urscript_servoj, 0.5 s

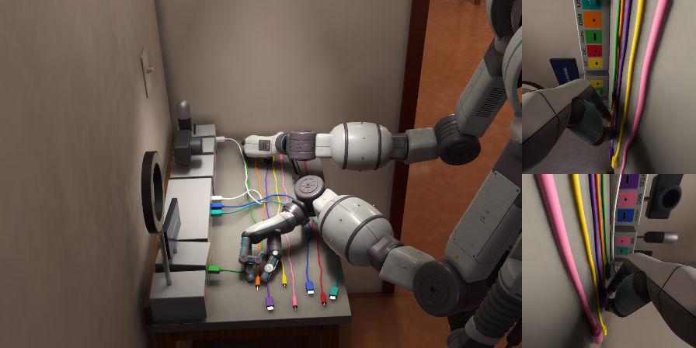R joints 18 13 -12 86 -47 -46 5, 734 -371 13, 30 -80 -51, 95 25 16, 0, tips 17 45 153, 24 73 156, 9 54 93. L joints 25 14 -46 89 -50 -98 30, 603 204 14, -4 85 -52, -97 -16 -17, 2, tips 16 -41 153, 24 -72 156, 9 -54 93. Torso joints 563. Base. Camera 327 1274 1084, 19 -80 -57, -98 -21 -4
servoj([0.3117, 0.2214, -0.2135, 1.4952, -0.8239, -0.8071, 0.0859]) # right
rq_move(255) # right
set_thumb([0.017, 0.045, 0.153]) # right
set_index([0.024, 0.073, 0.156]) # right
set_middle([0.009, 0.054, 0.093]) # right
servoj([0.4334, 0.2476, -0.7972, 1.5554, -0.8703, -1.7134, 0.5233]) # left
rq_move(251) # left
set_thumb([0.016, -0.041, 0.153]) # left
set_index([0.024, -0.072, 0.156]) # left
set_middle([0.009, -0.054, 0.093]) # left
set_torso([0.563])
set_base([0.000, 0.000, 0.0000])

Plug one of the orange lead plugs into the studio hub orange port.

servoj([0.3168, 0.2218, -0.2117, 1.4911, -0.8174, -0.8061, 0.0862]) # right
set_thumb([0.022, 0.054, 0.151]) # right
set_index([0.026, 0.062, 0.152]) # right
set_middle([0.009, 0.053, 0.089]) # right
servoj([0.4355, 0.2501, -0.7947, 1.5537, -0.8681, -1.7078, 0.5291]) # left
rq_move(255) # left
set_thumb([0.022, -0.049, 0.152]) # left
set_index([0.026, -0.059, 0.154]) # left
set_middle([0.009, -0.054, 0.091]) # left
set_torso([0.562])
set_base([0.000, 0.000, -0.0001])
